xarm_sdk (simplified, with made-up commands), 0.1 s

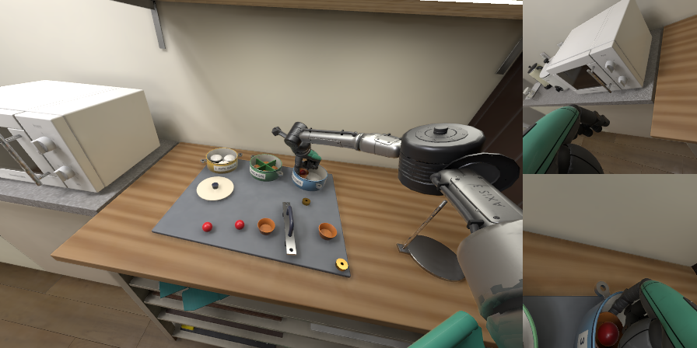R 643 -431 35, 0 -1 -100, 35 -94 1, 27, tips 14 18 124, 15 77 125, 7 44 66, -10 41 59, -22 41 54. L 418 331 313, 0 0 -100, -98 -17 0, 96, tips 15 12 123, 21 -106 124, 4 -106 125, -13 -107 122, -28 -104 102. Base. Camera 150 -33 460, 74 -32 -59, -36 -93 5
right.set_servo_cartesian([643.3, -430.6, 35.2, 179.5, 0.3, 20.2])
right.set_gripper_position(243)
right.move_thumb(14.3, 18.2, 124.4)
right.move_index(14.6, 77.3, 125.3)
right.move_middle(6.7, 43.9, 66.0)
right.move_ring(-9.9, 41.3, 59.4)
right.move_little(-21.8, 40.9, 54.0)
left.set_servo_cartesian([418.2, 331.2, 313.3, -180.0, 0.2, -80.0])
left.set_gripper_position(850)
left.move_thumb(15.1, 12.0, 123.1)
left.move_index(21.1, -105.7, 124.2)
left.move_middle(4.0, -106.2, 125.3)
left.move_ring(-12.5, -106.9, 121.6)
left.move_little(-28.1, -104.5, 102.2)
base.move(0.0, 0.0, 0.0)

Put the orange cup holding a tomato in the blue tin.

right.set_servo_cartesian([643.4, -430.7, 34.8, 179.5, 0.3, 20.2])
right.set_gripper_position(293)
right.move_thumb(14.2, 13.7, 124.3)
right.move_index(14.6, 80.4, 125.3)
right.move_middle(6.7, 43.9, 66.9)
right.move_ring(-10.4, 41.0, 60.2)
right.move_little(-21.2, 40.1, 54.7)
left.set_servo_cartesian([418.2, 331.2, 313.3, -180.0, 0.1, -80.1])
base.move(0.1, 0.1, 0.0)
